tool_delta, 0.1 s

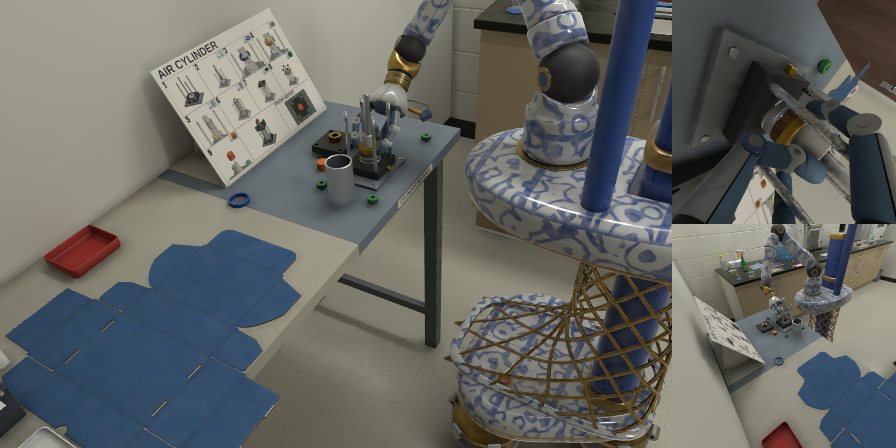R 16 705 1178, -41 62 -66, -34 -78 -52, 48, tips 0 29 102, 30 16 147, -30 16 148. Base. Camera 1580, -6 61 79, 100 10 0

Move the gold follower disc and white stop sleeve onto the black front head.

R500503498500500500485t500500500i487496496m514496496 B500500500
